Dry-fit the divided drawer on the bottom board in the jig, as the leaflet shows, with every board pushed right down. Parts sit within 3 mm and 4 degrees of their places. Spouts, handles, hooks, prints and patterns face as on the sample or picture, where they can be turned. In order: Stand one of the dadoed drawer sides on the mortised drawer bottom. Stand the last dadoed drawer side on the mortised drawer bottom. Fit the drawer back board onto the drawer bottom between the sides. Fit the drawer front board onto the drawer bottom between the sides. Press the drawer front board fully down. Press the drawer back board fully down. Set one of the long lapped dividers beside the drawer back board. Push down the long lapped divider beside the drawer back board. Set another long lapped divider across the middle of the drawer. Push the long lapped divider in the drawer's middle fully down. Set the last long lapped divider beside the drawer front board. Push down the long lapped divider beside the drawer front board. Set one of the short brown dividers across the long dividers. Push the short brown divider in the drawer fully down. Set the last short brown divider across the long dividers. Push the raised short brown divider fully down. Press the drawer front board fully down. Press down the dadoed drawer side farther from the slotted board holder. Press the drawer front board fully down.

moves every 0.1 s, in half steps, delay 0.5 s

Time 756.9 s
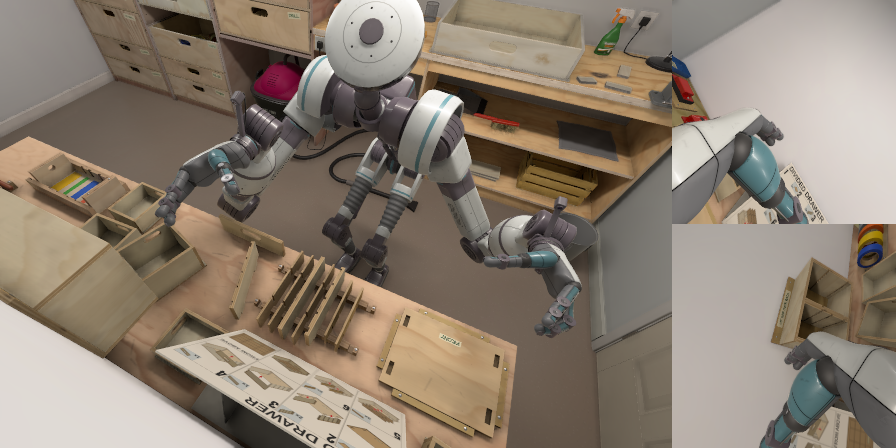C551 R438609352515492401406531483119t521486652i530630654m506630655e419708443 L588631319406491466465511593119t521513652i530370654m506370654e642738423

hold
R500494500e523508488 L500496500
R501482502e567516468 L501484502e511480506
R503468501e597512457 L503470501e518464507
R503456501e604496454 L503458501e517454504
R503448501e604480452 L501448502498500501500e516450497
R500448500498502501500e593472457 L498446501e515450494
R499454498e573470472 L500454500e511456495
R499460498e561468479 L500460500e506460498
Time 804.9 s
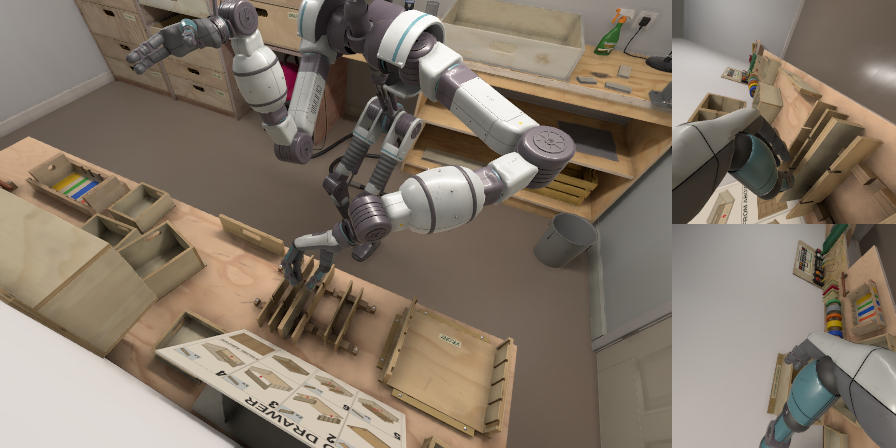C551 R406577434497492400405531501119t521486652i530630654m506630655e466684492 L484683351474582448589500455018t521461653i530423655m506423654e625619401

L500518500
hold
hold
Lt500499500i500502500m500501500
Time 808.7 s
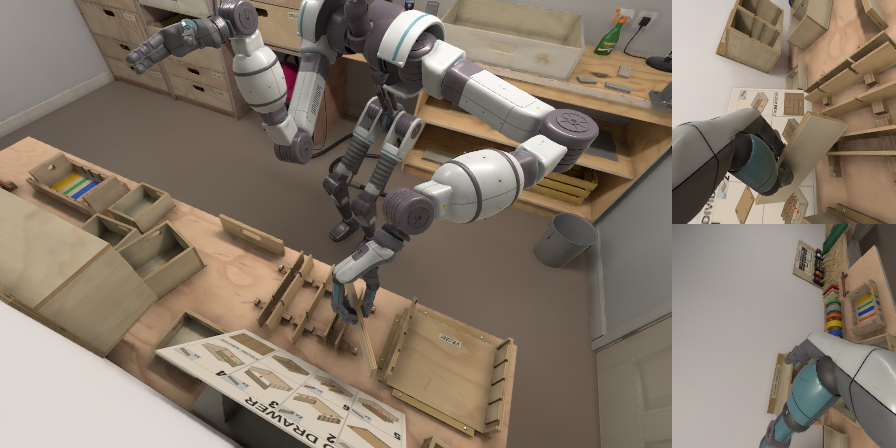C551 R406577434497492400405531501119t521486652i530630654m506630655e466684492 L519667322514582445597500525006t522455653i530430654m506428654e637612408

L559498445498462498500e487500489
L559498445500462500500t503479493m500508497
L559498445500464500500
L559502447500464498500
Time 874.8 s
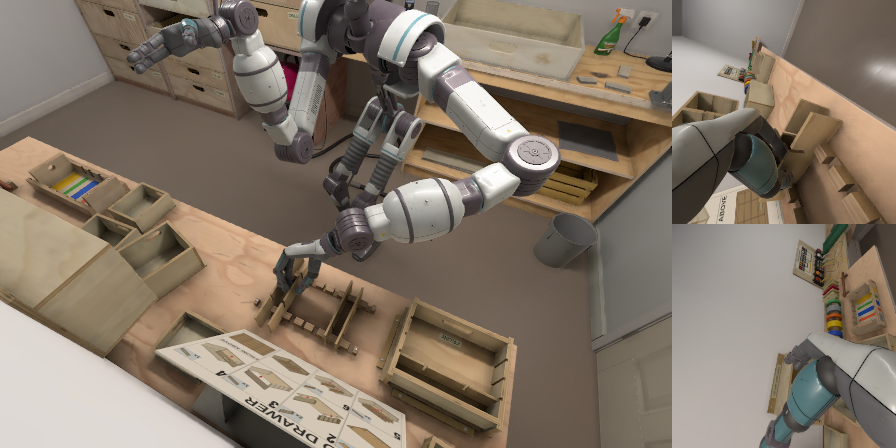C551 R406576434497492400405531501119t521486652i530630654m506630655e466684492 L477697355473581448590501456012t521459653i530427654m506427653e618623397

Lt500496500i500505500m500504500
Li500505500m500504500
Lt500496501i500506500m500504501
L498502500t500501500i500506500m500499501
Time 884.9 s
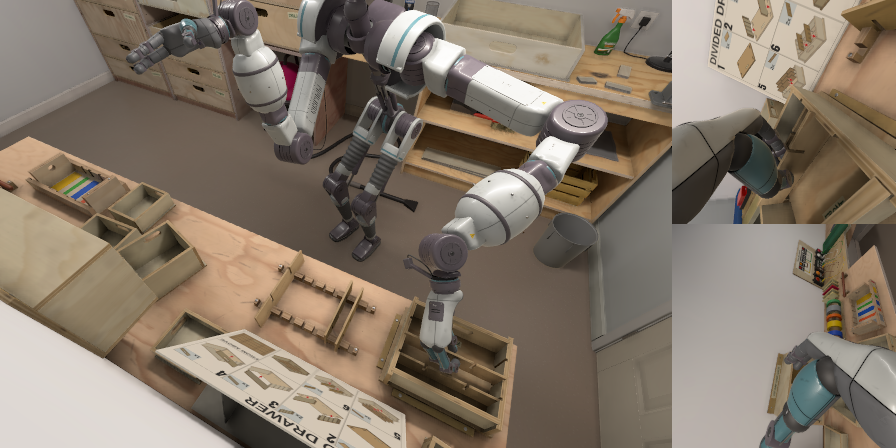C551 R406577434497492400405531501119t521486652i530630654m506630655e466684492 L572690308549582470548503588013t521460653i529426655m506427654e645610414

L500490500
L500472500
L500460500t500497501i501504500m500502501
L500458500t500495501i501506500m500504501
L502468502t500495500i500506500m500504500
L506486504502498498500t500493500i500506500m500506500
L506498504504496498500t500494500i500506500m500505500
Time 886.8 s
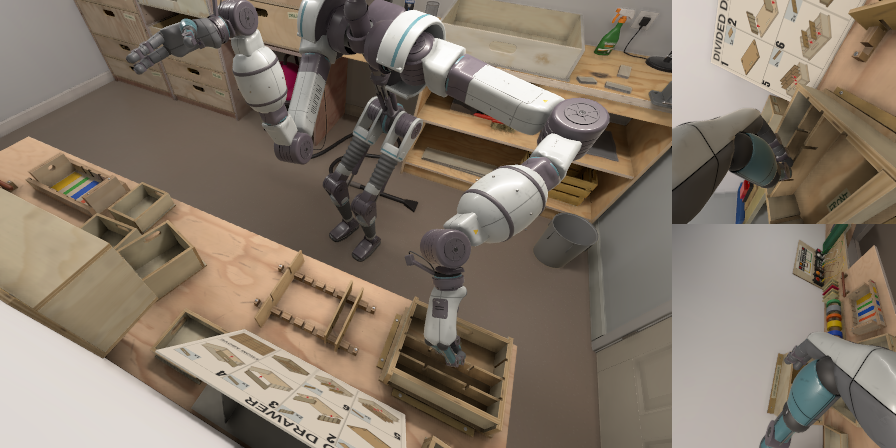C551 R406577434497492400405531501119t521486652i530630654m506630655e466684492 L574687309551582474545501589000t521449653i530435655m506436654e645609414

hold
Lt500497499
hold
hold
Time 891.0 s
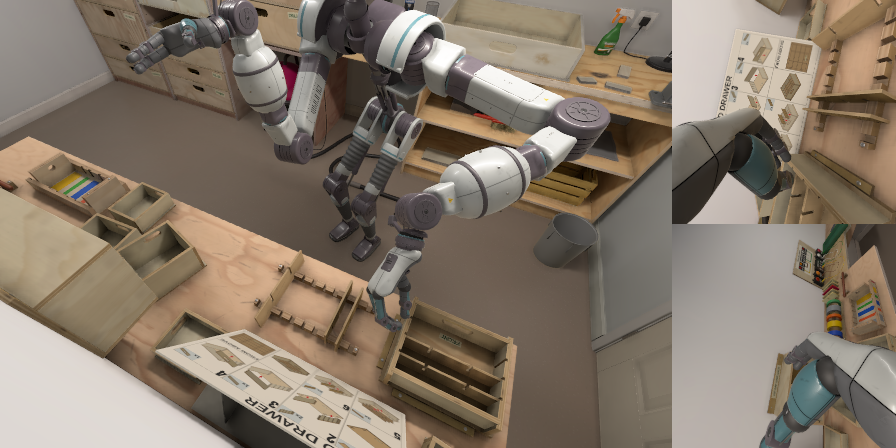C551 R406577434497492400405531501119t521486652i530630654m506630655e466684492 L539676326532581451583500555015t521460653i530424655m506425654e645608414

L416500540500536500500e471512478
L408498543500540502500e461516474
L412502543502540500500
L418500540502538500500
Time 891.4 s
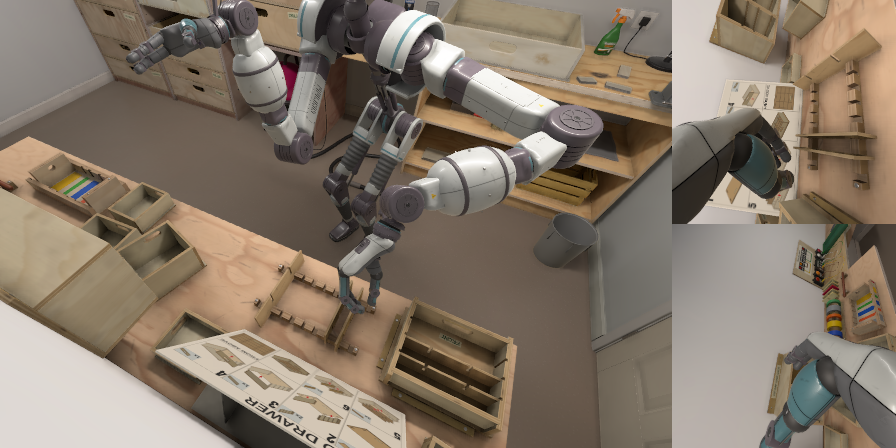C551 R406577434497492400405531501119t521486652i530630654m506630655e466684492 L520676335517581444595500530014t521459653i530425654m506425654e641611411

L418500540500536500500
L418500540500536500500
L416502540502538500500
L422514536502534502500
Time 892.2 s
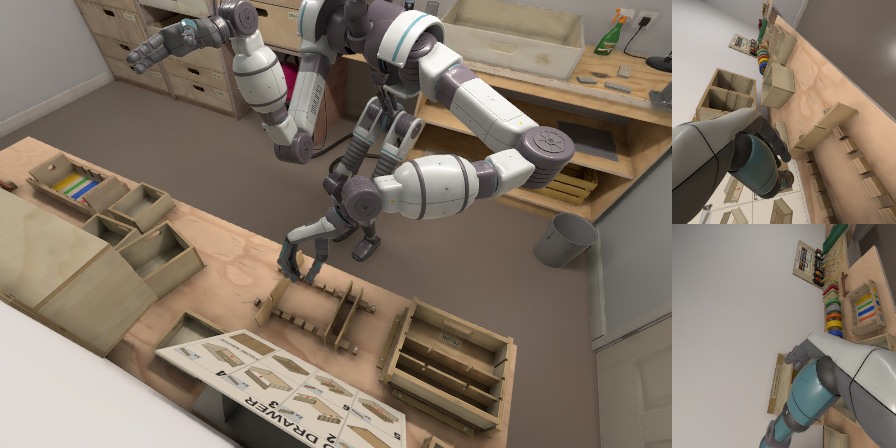C551 R406577434497492400405531501119t521486652i530630654m506630655e466684492 L482676353485581443597500474014t521459653i530425654m506425654e625619400

hold
L500502500
hold
L500500500
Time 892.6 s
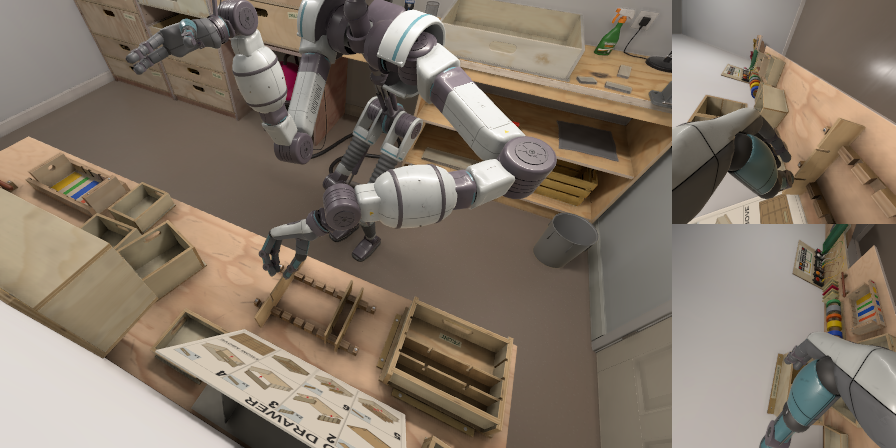C551 R405577434497492400405531501119t521486652i530630654m506630655e466684492 L469683359475581447590500457014t521459653i530425654m506425654e614623396

hold
hold
L498506502500502500500
L494514502
L494516502
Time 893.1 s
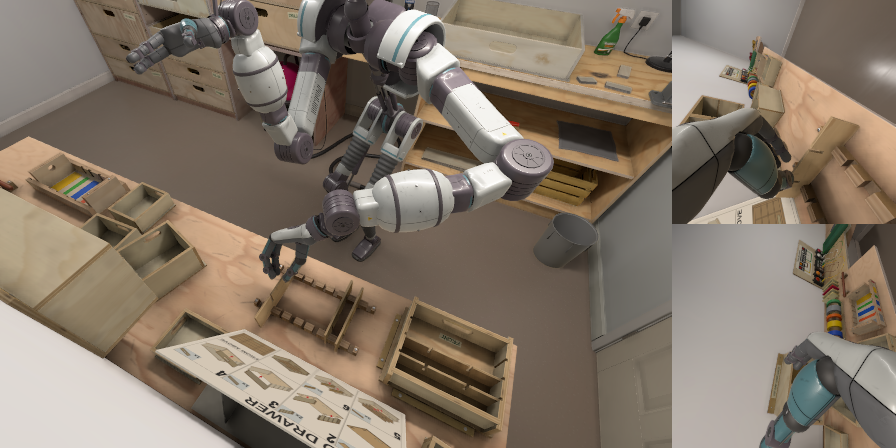C551 R406577434497492400405531501119t521486652i530630654m506630655e466684492 L469687359475581447590500457014t521459653i530425654m506425654e614625396

L496516502
L498524502
L500536500
L500540500
L500534500
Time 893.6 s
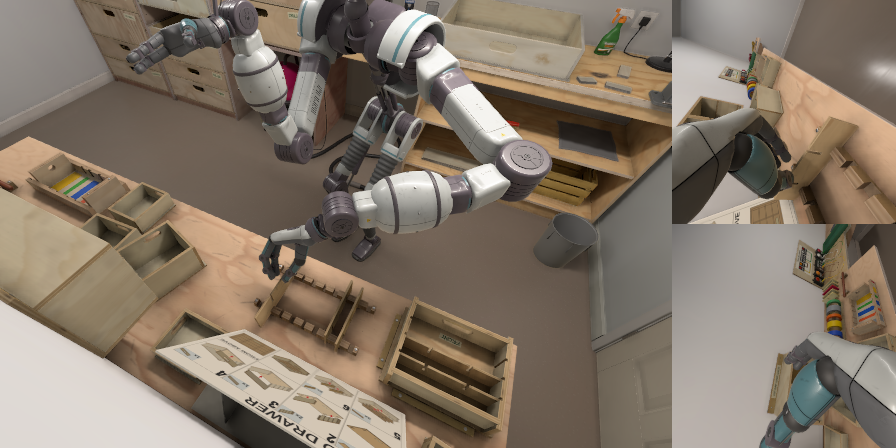C551 R406577434497492400405531501119t521486652i530630654m506630655e466684492 L468689359474581447590500456014t521459653i530425654m506425654e613626395

L500520500
hold
hold
hold
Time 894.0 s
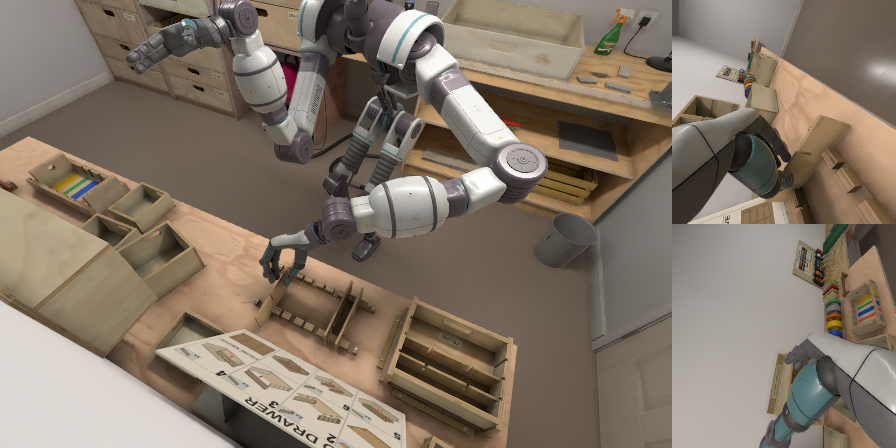C551 R406577434497492400405531501119t521486652i530630654m506630655e466684492 L467695359474581447590500456014t521459653i530425654m506425654e612628395

L500500500m500501500
Lt500497500i500504500m500504500
hold
Lt500497500i500504500m500504500
Lt500497500i500504500m500504500
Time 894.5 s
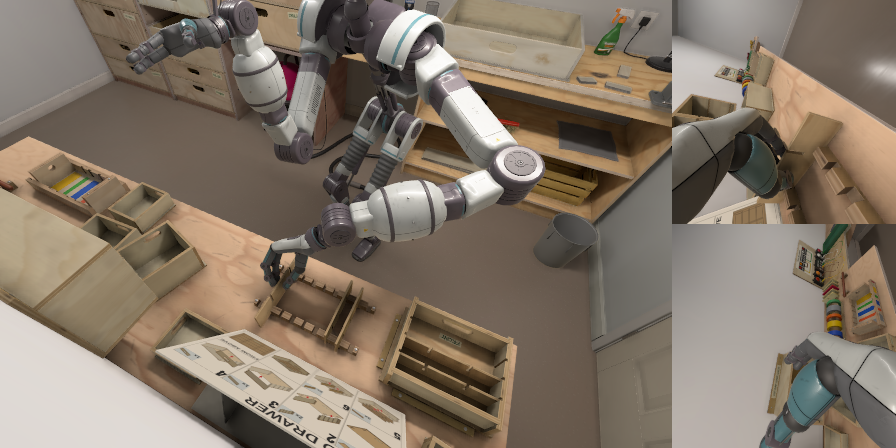C551 R406577434497492400405531501119t521486652i530630654m506630655e466684492 L467698359474581447590500456014t521459653i530425654m506425654e611629395

Li500504500m500504500
Lt500502500i500504500m500499500
Li500505500m500499500
Lt500496499i500501499m500501499
Lt501488497i500505497m500505498
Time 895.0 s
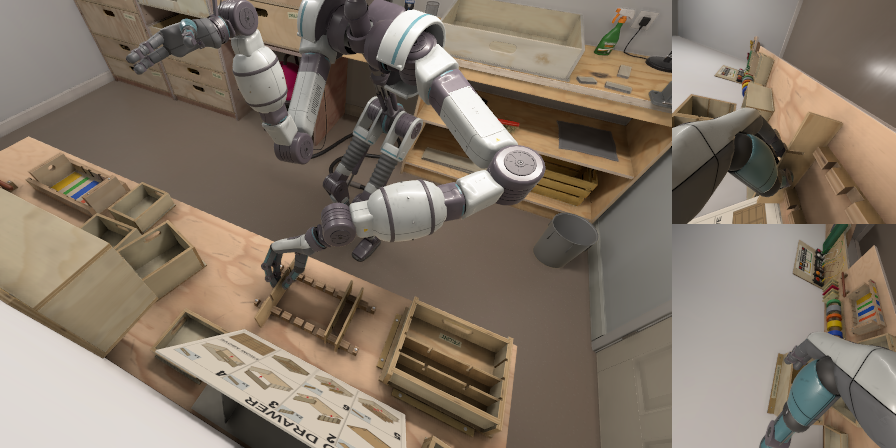C551 R406577434497492400405531501119t521486652i530630654m506630655e466684492 L467698359474581447590500456007t521456653i530429654m506429654e611629395

Lt502482495i499508496m500506498
Lt502484495i499510496m500506498
hold
hold
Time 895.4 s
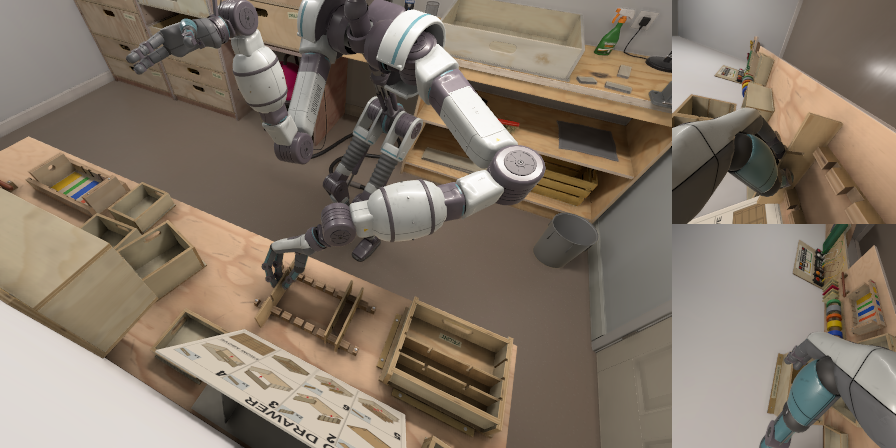C551 R406577434497492400405531501119t521486652i530630654m506630655e466684492 L467698359474581447590500456006t521458653i530433655m506430654e611629395

L500482500
L500460500
L500434500
L500418502e504468496
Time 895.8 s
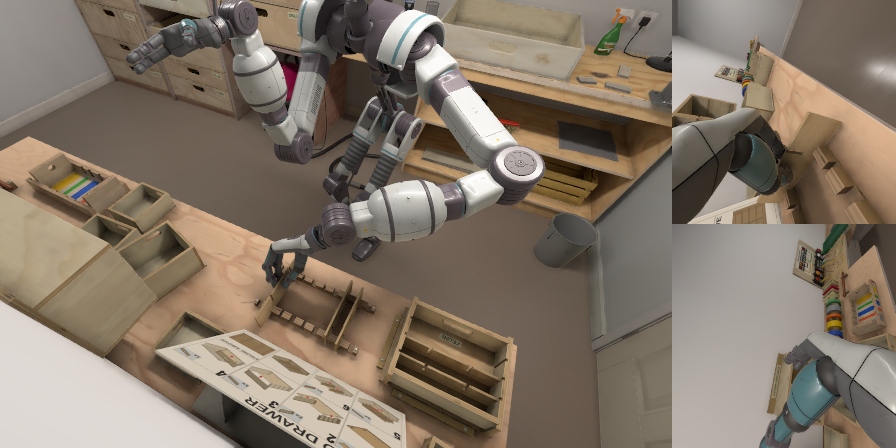C551 R406577434497492400405531501119t521486652i530630654m506630655e466684492 L467698359474581447590500456001t521454653i529433654m506432654e611629395

L504404498502498500500
L512406495502494500500
L541434484500484498500
L569464474500472498500
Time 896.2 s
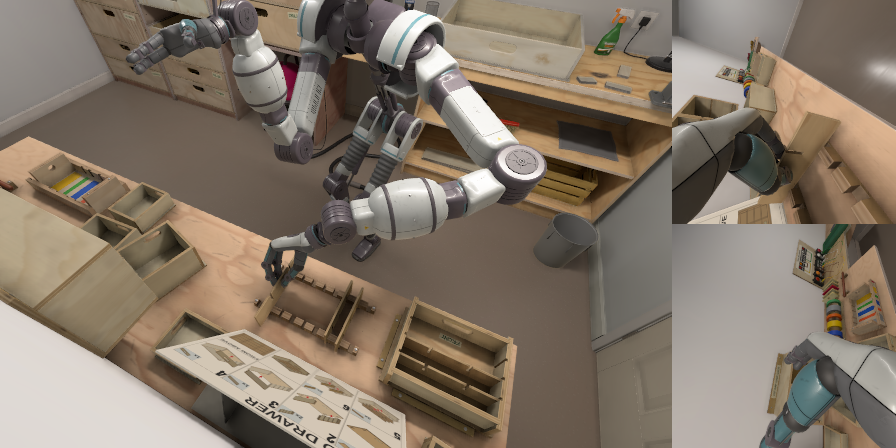C551 R406577434497492400405531501119t521486652i530630654m506630655e466684492 L467694359474581447590500456001t521454653i529434654m506432654e612628395

L586486466500466500500
L588496467500464500500
L588502467500464500500
L586502466500464500500
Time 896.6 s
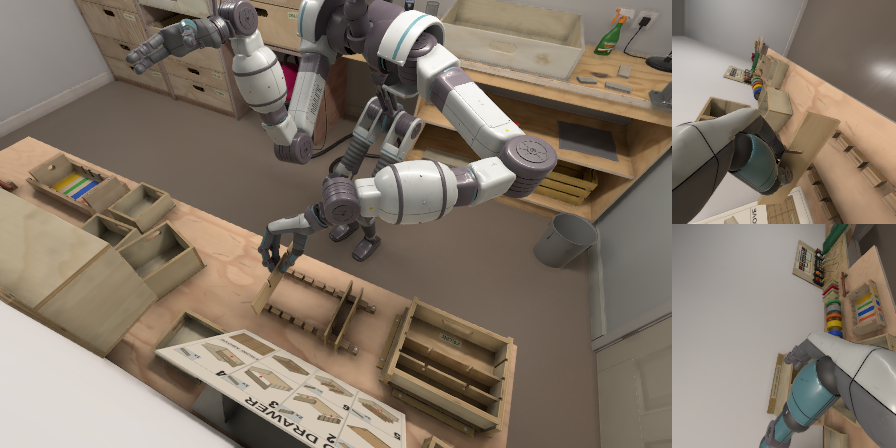C551 R405577434497492400405531501119t521486652i530630654m506630655e466684492 L469675359475581447591500458001t521454653i529434654m506432654e615622395

L586500466500464500500
L588498467500464500500
L588500465500464498500
L586500464500464498500
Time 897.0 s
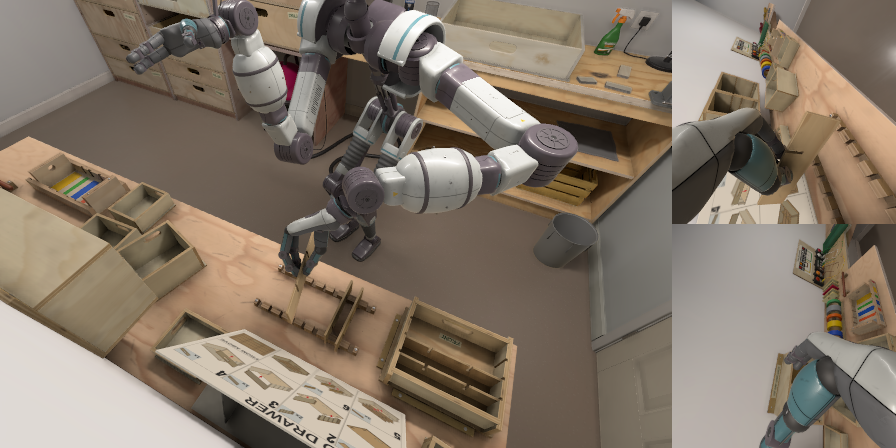C551 R406577434497492400405531501119t521486652i530630654m506630655e466684492 L486670352489582443598500480001t521454653i529433654m506432654e627617401

L586502466500464498500
L586500464498462498500
L588498465498462500500
L588500465500464500500t501485495i500509497
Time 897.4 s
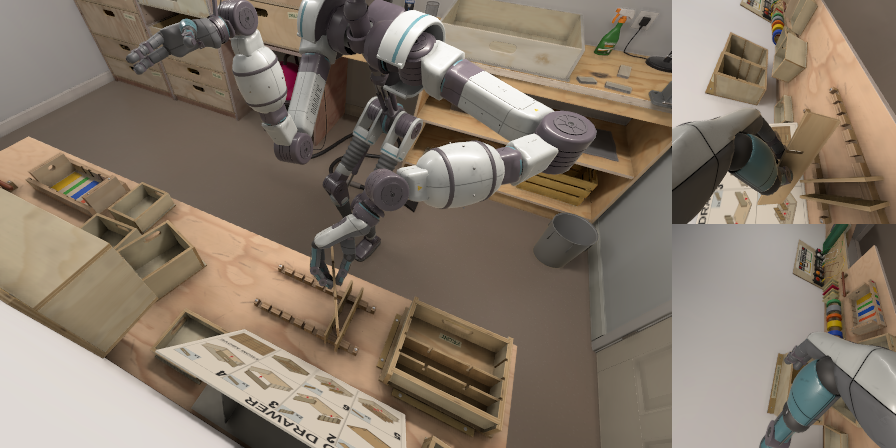C551 R405577434497492400405531501119t521486652i530630654m506630655e466684492 L506670345504582443600500507001t521454653i529433654m506432654e638612408

L586500464500464498500
L586500464500464498500
L586500464500464498500e517494515
L588500463500464498500e517496515
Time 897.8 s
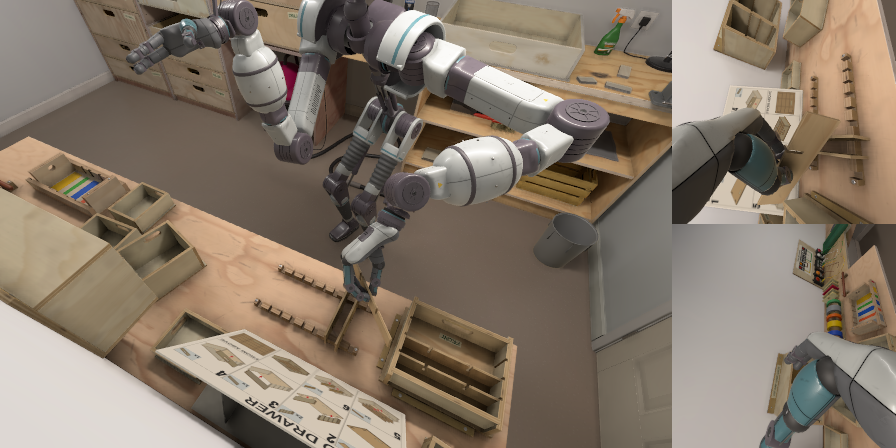C551 R406577434497492400405531501119t521486652i530630654m506630655e466684492 L526670337520582446594500535001t521454653i529433654m506432654e645608414

L588500463500464500500e509496511
L588500465500464498500e511496511
L582504468500466498500
L570506470498470498500
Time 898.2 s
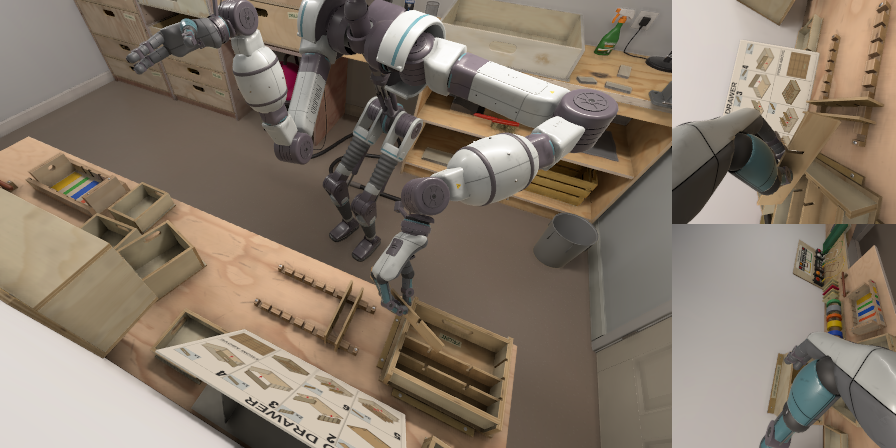C551 R406577434497492400405531501119t521486652i530630654m506630655e466684492 L546670330534582454581500559001t521454653i530433654m506432654e650604418

L547518478498480498500
L523526489
L506518496500498500500
L500506500
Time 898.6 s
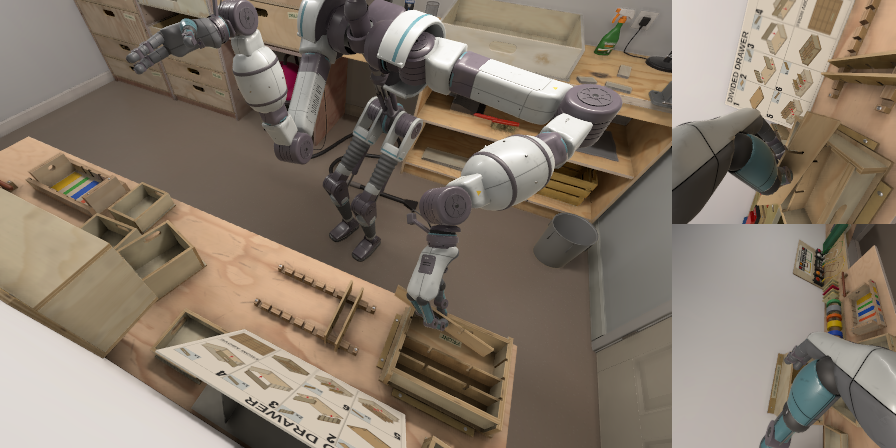C551 R406577434497492400405531501119t521486652i530630654m506630655e466684492 L566670322545582465562499578001t521454653i530433654m506432654e653603421

Lt500485495m501506497
hold
hold
hold
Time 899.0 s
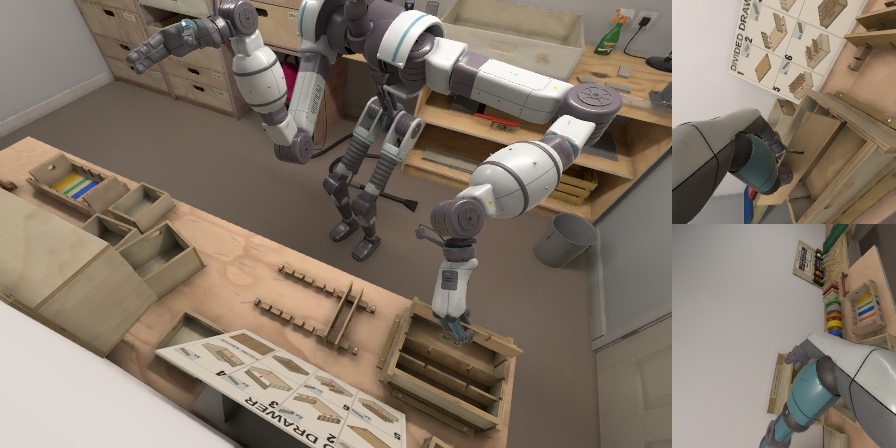C551 R406577434497492400405531501119t521486652i530630654m506630655e466684492 L577674318551582472549499587001t521454653i530433654m506432654e653603422

hold
L500504502494498500500
L500510504490496501500
L502512504488496503500
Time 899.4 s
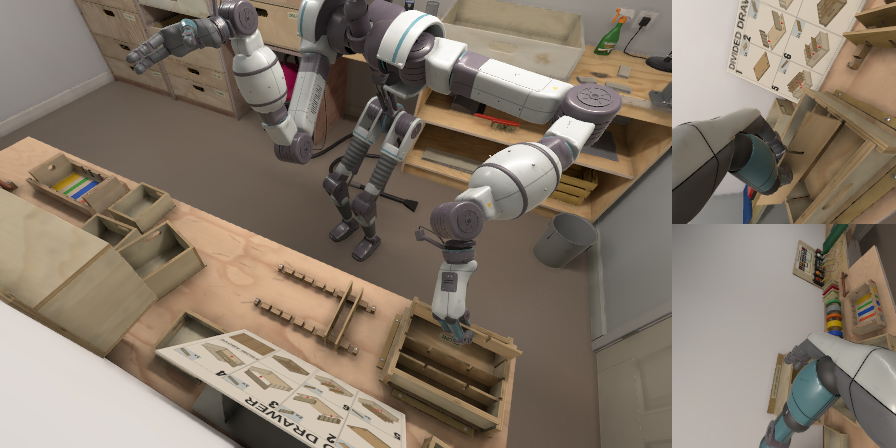C551 R406577434497492400405531501119t521486652i530630654m506630655e466684492 L577675318551582472549499587001t521454653i530434654m506432654e653603421

L502510502488496503500
hold
L498502502498500500500
hold
L500500500
hold
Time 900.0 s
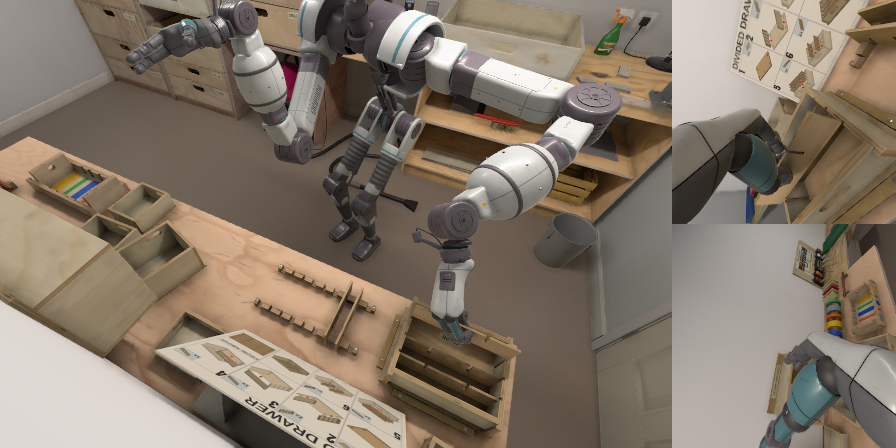C551 R406577434497492400405531501119t521486652i530630654m506630655e466684492 L577676318550580468547505588001t521454653i530434654m506432654e653603422

hold
hold
hold
hold
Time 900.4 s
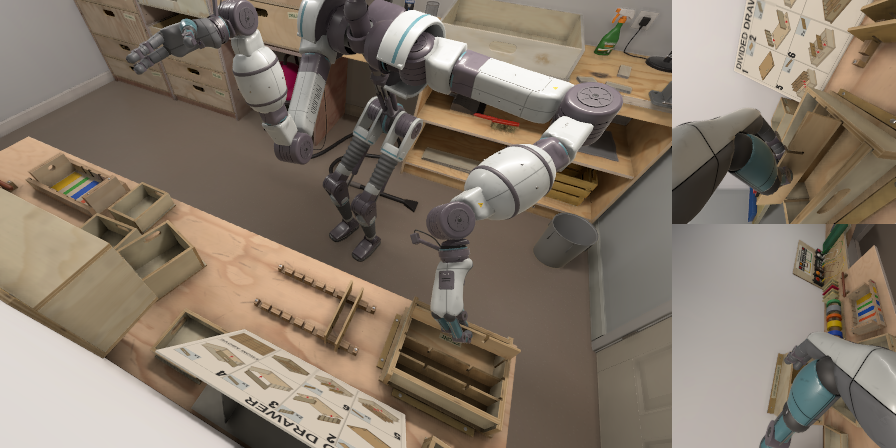C551 R406577434497492400405531501119t521486652i530630654m506630655e466684492 L577677318550580466546508588001t521454653i530434654m506432654e653603422

L500502500498500500500
L500506500
L498508500498500498500
L496506500
L496504502
L496504502
L498504502
L500506502502500502500
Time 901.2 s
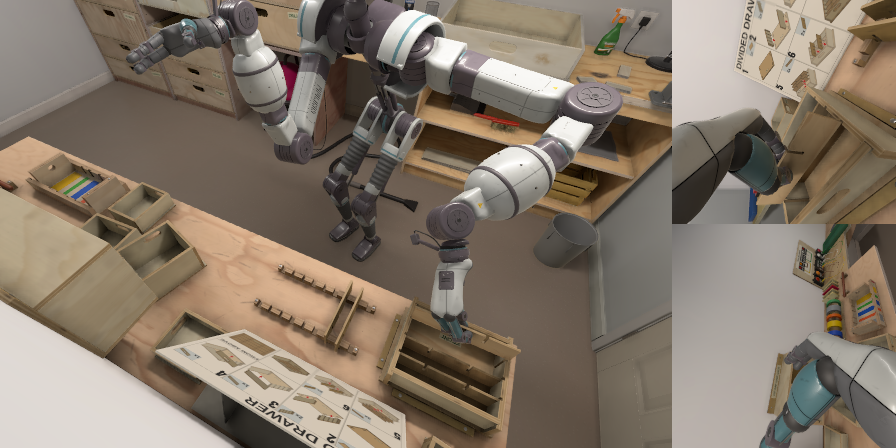C551 R406577434497492400405531501119t521486652i530630654m506630655e466684492 L577678318550579466546509588001t521454653i530434654m506432654e653603422

L500508500502500504500
L502508498502500504500
L502506498
L502504500502500502500
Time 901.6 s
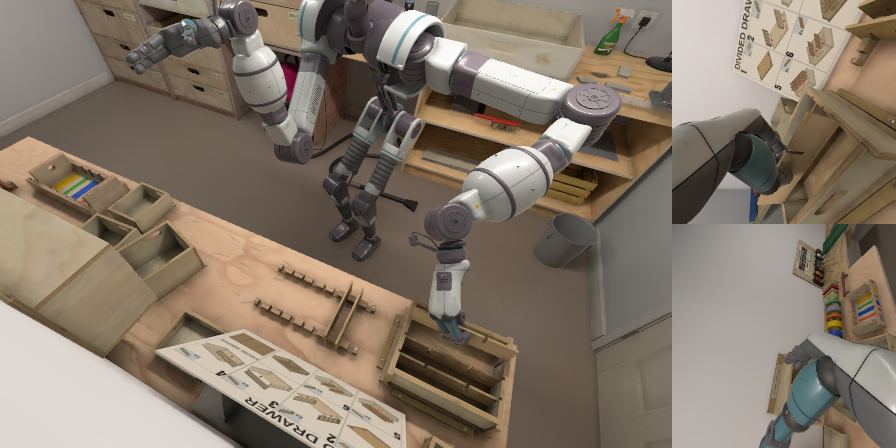C551 R406577434497492400405531501119t521486652i530630654m506630655e466684492 L577679318551579465546509588001t521454653i530434654m506432654e653603421

L502504500
hold
hold
hold
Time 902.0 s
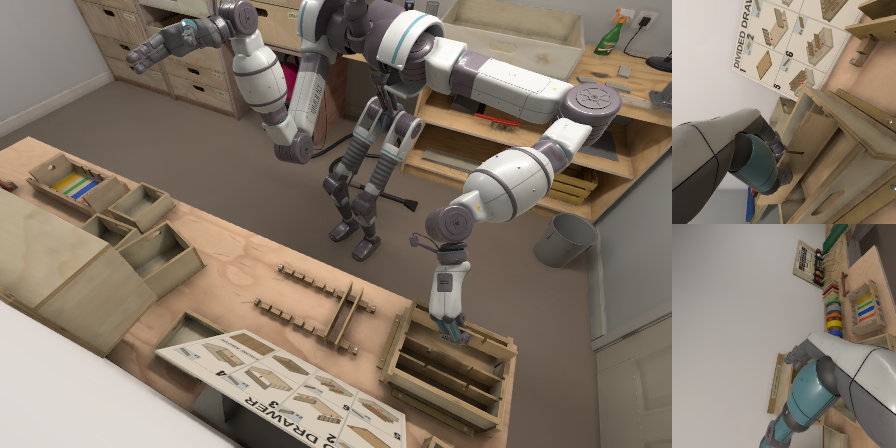C551 R406577434497492400405531501119t521486652i530630654m506630655e466684492 L577680318550580466546509588001t521454653i530434654m506432654e653603422

hold
Lt502485495i500508497m500506497
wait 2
L500514498t502476491i499513494m500509496
L500526498502500500500t503472489i499516493m500510495
L500534498t503471488i499517493m501511495
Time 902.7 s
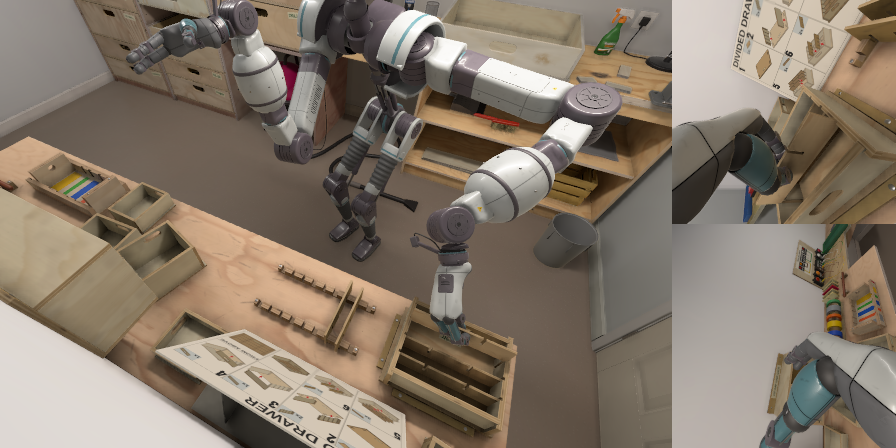C551 R406577434497492400405531501119t521486652i530630654m506630655e466684492 L577681318548581467546509588001t521454653i530434654m506432654e653603422

L500536498
L500534500i499517492
L500530500
L500520500
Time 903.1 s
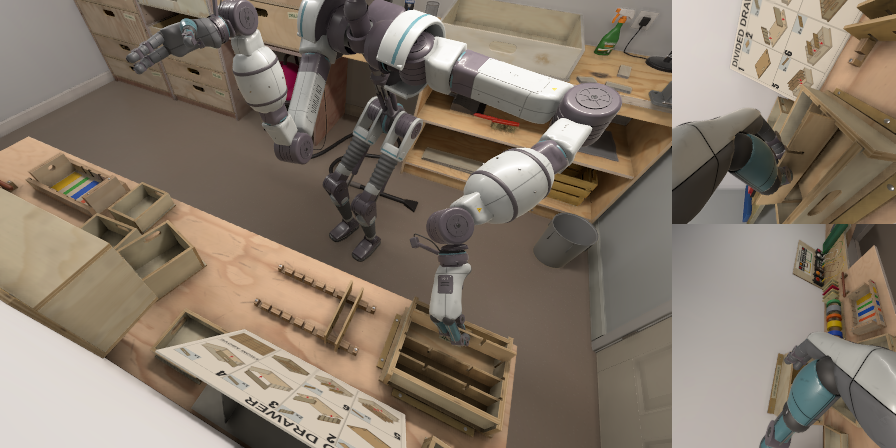C551 R406577435497492400405531501119t521486652i530630654m506630655e466684492 L577682318548581467546509589000t521454653i530434654m506433654e653603422

hold
hold
hold
hold
